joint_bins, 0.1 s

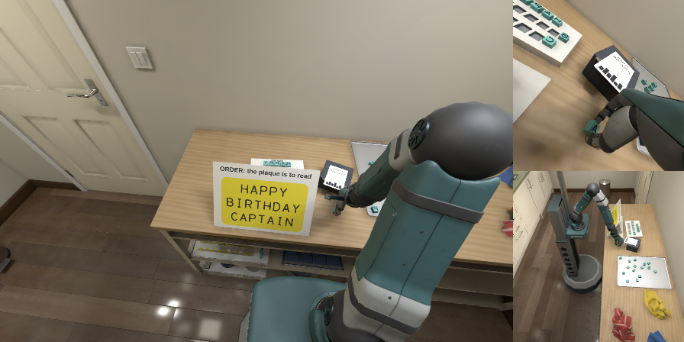R joints 15 26 136 -7 1, 450 -92 22, -19 6 -98, 94 -27 -20, 10, tips 15 29 124, 15 64 125, 7 45 63. Torso joints 620. Base. Camera 16 182 747, 63 7 -77, 12 -99 0

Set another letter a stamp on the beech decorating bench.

128 128 128 128 128 31 128 125 128 128 130 128 128 128 128 128 128 128 128
